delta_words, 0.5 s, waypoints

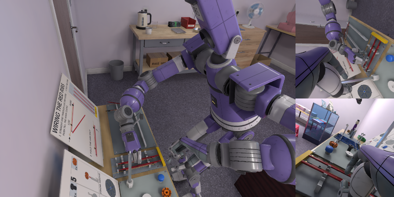R 3 692 455, 21 94 -28, 23 -33 -92, 6, tips 17 32 106, 18 62 108, 7 44 74, -10 40 66. L 110 498 319, -69 69 -21, 29 0 -96, 5, tips 15 -33 124, 15 -61 126, 6 -44 74, -10 -40 66. Base. Camera 710, 4 60 80, 100 -7 0

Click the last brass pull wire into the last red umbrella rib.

R left 36 up 24 away 58 tipaway 3 cw 1 tipleft 1 close 1t500500500i500500500m500500500r500500500 L open 1i500501500m500500499r500500499 B500500500
